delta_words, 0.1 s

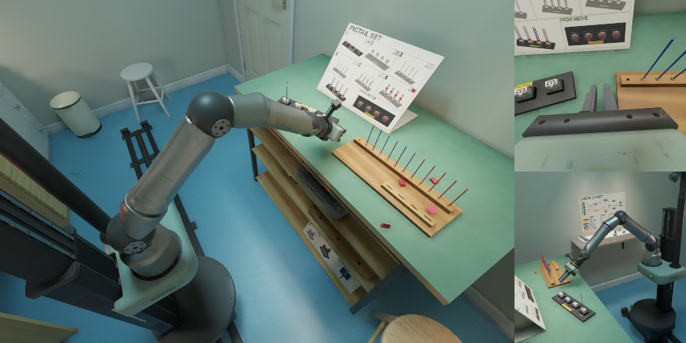R 272 637 711, 67 57 49, 59 0 -81, 12. Base. Camera 697, -6 77 64, 100 8 0

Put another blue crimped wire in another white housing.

R right 36 down 1 near 39 cw 1
